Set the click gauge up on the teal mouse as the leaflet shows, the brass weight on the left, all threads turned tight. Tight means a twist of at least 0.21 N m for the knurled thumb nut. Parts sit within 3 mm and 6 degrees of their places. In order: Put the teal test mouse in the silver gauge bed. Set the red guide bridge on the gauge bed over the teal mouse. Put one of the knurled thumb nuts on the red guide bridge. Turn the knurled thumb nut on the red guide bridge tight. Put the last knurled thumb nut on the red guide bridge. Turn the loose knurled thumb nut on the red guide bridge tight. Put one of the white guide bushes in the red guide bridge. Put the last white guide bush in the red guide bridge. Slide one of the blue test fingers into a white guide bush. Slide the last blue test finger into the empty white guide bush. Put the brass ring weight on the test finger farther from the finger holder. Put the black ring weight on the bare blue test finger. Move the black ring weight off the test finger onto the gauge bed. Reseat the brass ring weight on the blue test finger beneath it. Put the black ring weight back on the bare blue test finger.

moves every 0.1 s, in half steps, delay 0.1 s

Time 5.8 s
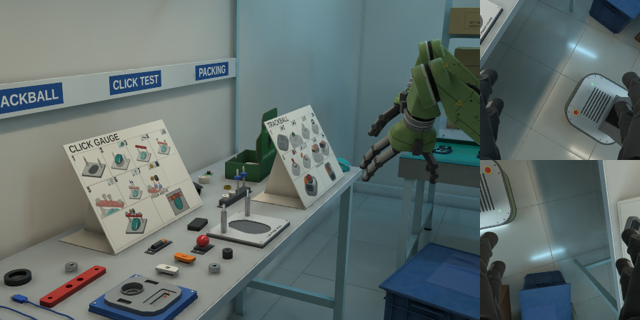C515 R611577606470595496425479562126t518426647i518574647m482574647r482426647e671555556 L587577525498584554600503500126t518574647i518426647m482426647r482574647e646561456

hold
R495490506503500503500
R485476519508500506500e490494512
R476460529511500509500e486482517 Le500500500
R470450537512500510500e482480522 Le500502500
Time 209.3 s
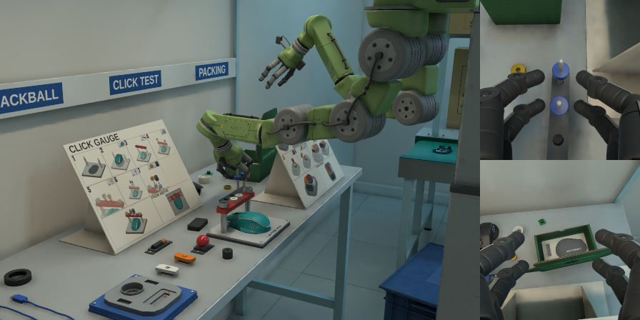C515 R528547716443574535553500585074t518455646i518545647m482545647r482455647e600555654 L499617662532574559590496456032t519524647i518476647m482475647r482524646e537560574

Lt500494500i500505500m500505500r500496500
Li500505500m500505500r500496500
Lt500494500i500505500m500505500r500496500
Lt500497500i500505500m500505500r500496500
Lr500496500
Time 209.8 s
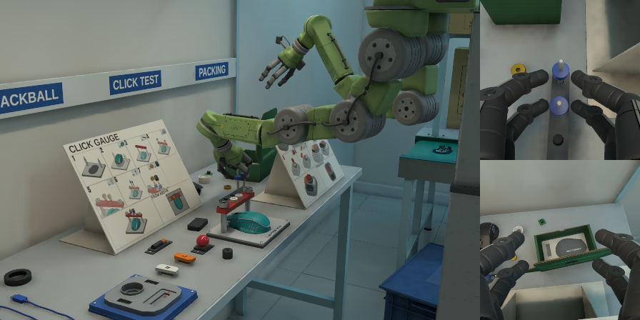C515 R528547716443574535553500585074t518455646i518545647m482545647r482455647e600555654 L499617662532574559590496456020t519517647i518481647m482481647r482520646e537560574

Lt500497499i500504499m500505499r500496499
Lt500499500i500501500m500502500r500497500
Lr500497500
Lt500501500
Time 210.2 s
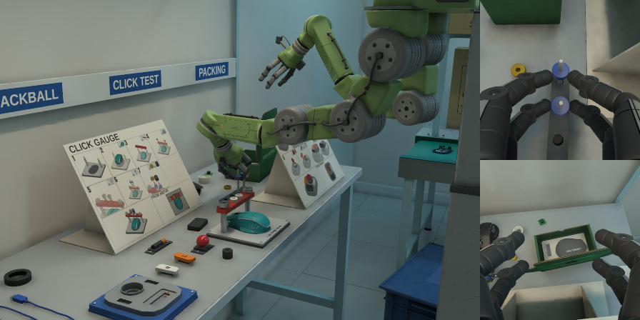C515 R528547716443574535553500585074t518455646i518545647m482545647r482455647e600555654 L499617662532574559590496456015t519515647i518485647m482483647r482518647e537560574

Lm500502499r500496500
L501496498m500503499
L500478497
L499456494r500496499
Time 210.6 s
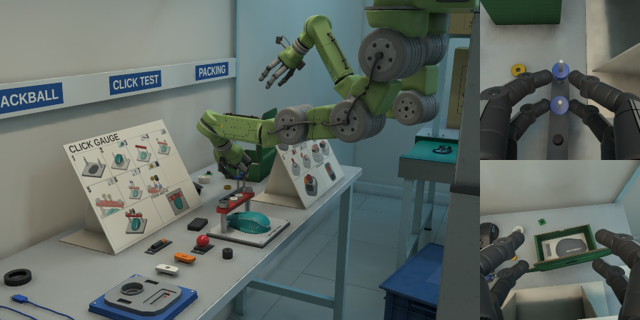C515 R528547716443574535553500585074t518455646i518545647m482545647r482455647e600555654 L499617662532574559590496456015t519516646i518484647m482482647r482517647e537560574

L499434479m500504498
L499426458
L497440428r500495498
L498458405500502500500m500504499e516508449
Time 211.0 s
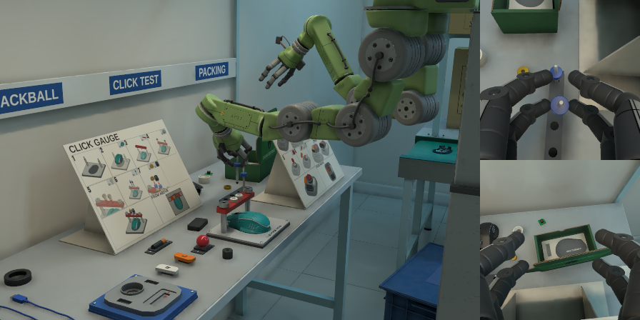C515 R528547717443574535553500585074t518455646i518545647m482545647r482455647e600555654 L499603656532574559590496456015t519516646i518484647m482483647r482517647e538557571

L498468395m500505499e519514446
Re498500499 L497470397500502500500e518506447
L497472397
L497470397499502502500m500506498r500495498
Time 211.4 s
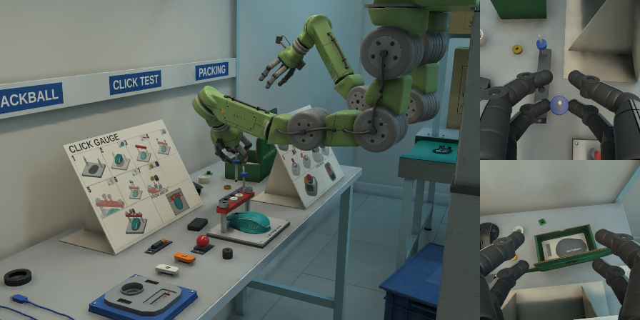C515 R528547716443574535553500585074t518455646i518545647m482545647r482455647e600555653 L498596634531574559590497456016t519516646i518484647m482482647r482517647e543559559

L498470395
L500470396
L498470395500504500500m500507498
L497470397e508488465
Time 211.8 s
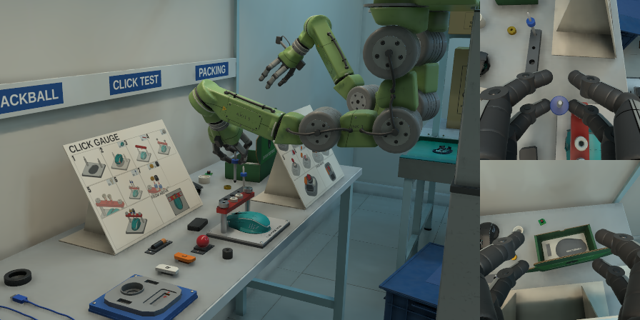C515 R528547716443574535553500585074t518455646i518545647m482545647r482455647e600555653 L497590612530575559590498456016t519516646i518484647m482483647r482517647e548558549

L497476399r500494498e505496468
L498486408e504498473
L500508438m500507498e501504483
L500530472e499514494
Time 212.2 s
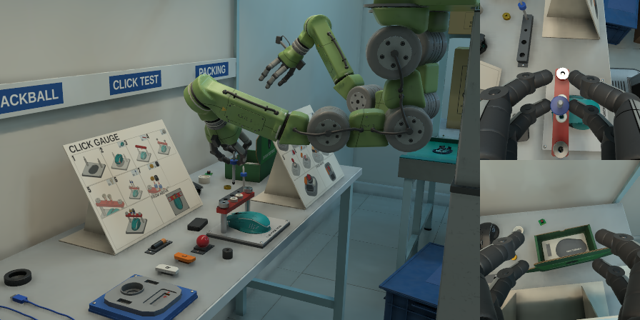C515 R528547716443574535553500585074t518455646i518545647m482545647r482455647e600555654 L496587592531575559589499455016t519516646i518484647m482483647r482517647e551557540

L502526491e498512499
Lr500493498e497504500
L503498500499500502500
L503498500m500508497
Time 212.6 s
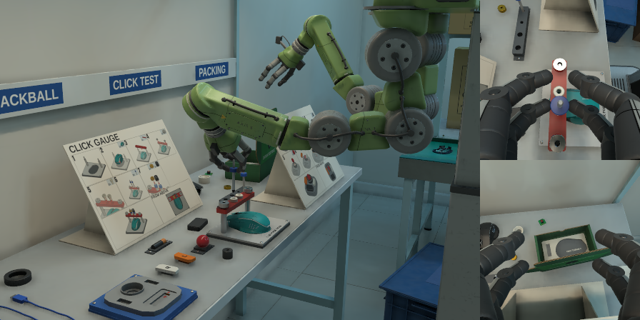C515 R528547716443574535553500585074t518455646i518545647m482545647r482455647e599556654 L496590591531575558589498454016t519516646i518484647m482483647r482517647e551558540

Lr500493497
Lr500492497
hold
hold
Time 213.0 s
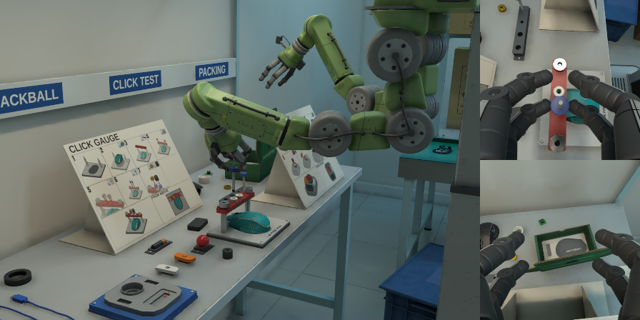C515 R528547716443574535553500585074t518455646i518545647m482545647r482455647e599556654 L496590591531575558589499455016t519516646i518484647m482483647r482517647e551558540

L509504515498500499500
L517508532498500496500
L519510536
L516510528500500497500r500491497
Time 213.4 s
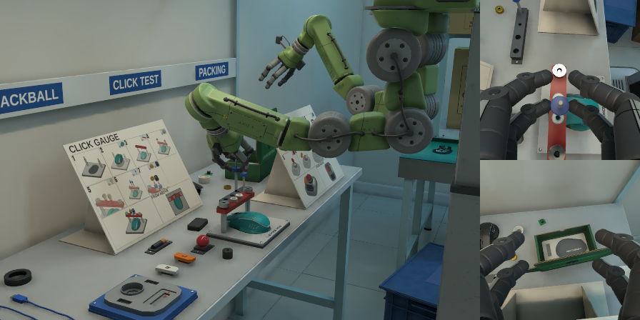C515 R528547716443574535553500585074t518455646i518545647m482545647r482455647e599556654 L498592595532575557589496454016t519516646i518484647m482483647r482517647e552559541

L510512516m500508497
L505514504
L501516498m500509497
L501520498
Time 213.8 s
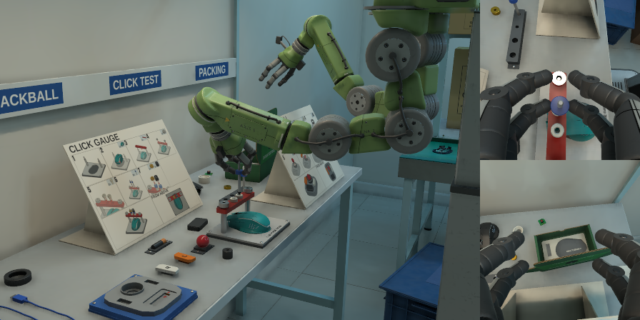C515 R528547716443574535553500585074t518455646i518545647m482545647r482455647e599556654 L500595598533575557589495454016t519516646i518484647m482483647r482517647e552561542

L503532497r500490497
L503540497
L501542498
L501540498
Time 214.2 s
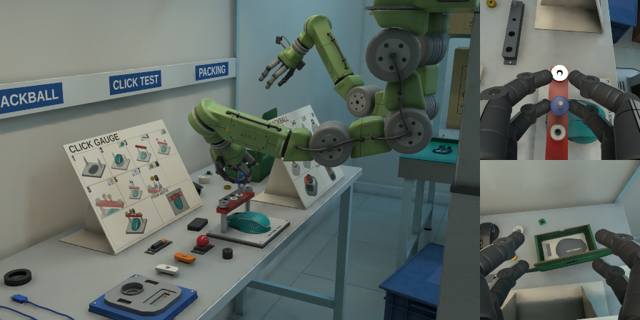C515 R528547716443574535553500585074t518455646i518545647m482545647r482455647e599556654 L500602598533575557589495454016t519516646i518484647m482483647r482517647e553565542

L501528498
L501514498r500490497
hold
hold
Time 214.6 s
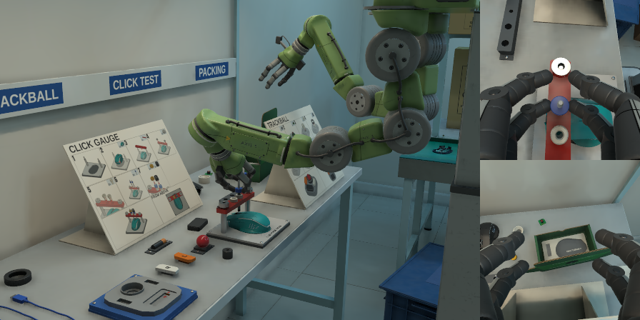C515 R528547716443574535553500585074t518455646i518545647m482545647r482455647e599556654 L500608598533575557589496454016t519516646i518484647m482483647r482517647e553568542

Lm500510497
L501500498
Lt500503500i500497500m500507498r500492497
Lt500507500i500493500m500502498r500498497
Lm500501498r500499498
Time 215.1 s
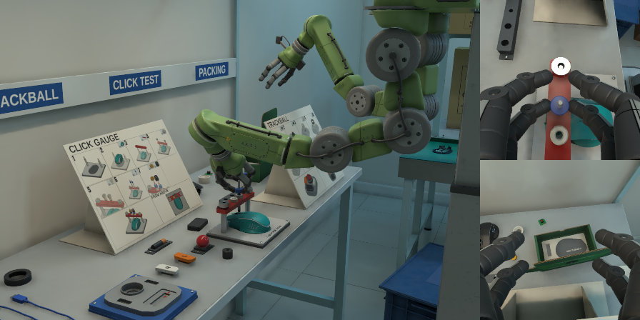C515 R528547716443574535553500585074t518455646i518545647m482545647r482455647e599556654 L500608598533575557589496454016t519516646i518484647m482483647r482517647e553568542

Lm500500498r500500498
Lm500499499r500501499
Lm500499499r500501499
Lm500498500r500502500
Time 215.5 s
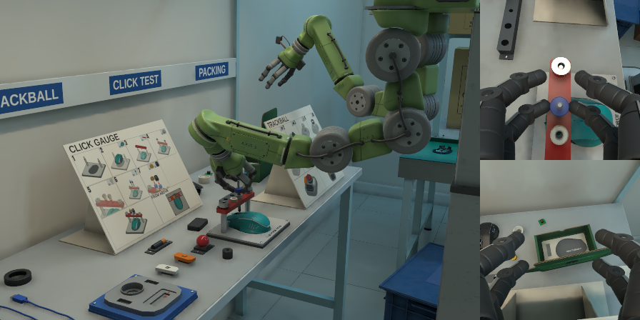C515 R528547716443574535553500585074t518455646i518545647m482545647r482455647e599556654 L500608598533575557589496454029t519523646i518478647m482482645r482518645e553568542

Lm500497501r500504501
Lm500496501r500504502
Lm500497501
Lr500502501
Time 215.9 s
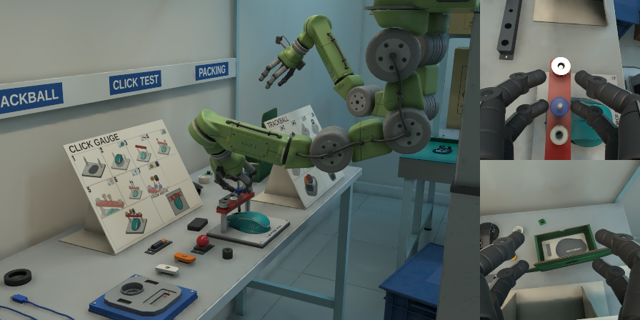C515 R528547716443574535553500585074t518455646i518545647m482545647r482455647e599556654 L500608598533575557589496454029t519523646i518477647m482479646r482521646e553568542

L501494498
L501476498e496496502
L503458503t500502500i500498500m500498500r500502500e495488503
L503442521e490478510
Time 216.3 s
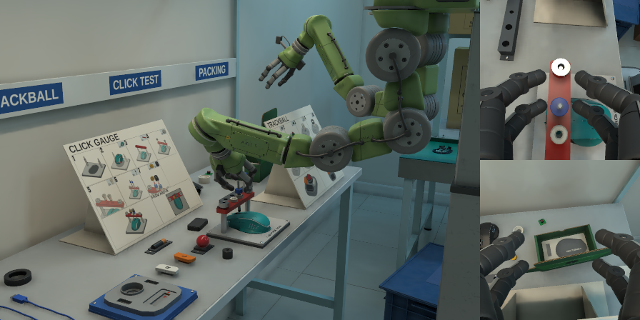C515 R528547716443574535553500585074t518455646i518545647m482545647r482455647e599556654 L500606598533575557589496455029t519523646i518477647m482478646r482523647e553568542

L504436542
L506462572
L508492594
L507506604
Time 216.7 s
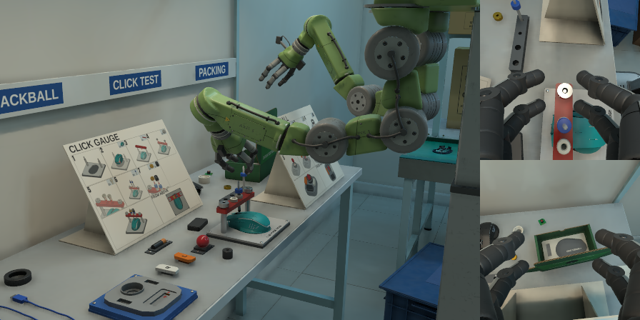C515 R528547716443574535553500585074t518455646i518545647m482545647r482455647e600555654 L500595607533575557589496455033t519525646i518476647m482476646r482524647e551564546

L507508604500498500500
L509508606
L509508606
L507508604
